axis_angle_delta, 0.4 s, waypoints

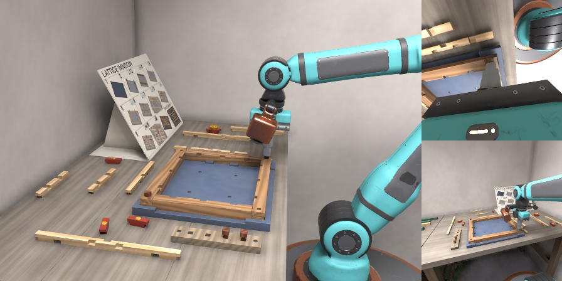R 300 -28 861, 1 0 -100, -99 11 -1, 0. Camera 398 1089 1264, 5 -95 -32, -100 -7 4

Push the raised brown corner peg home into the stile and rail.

position: 0.5 2.6 1.7; rotation: 0.01 0.10 -0.99 5.8
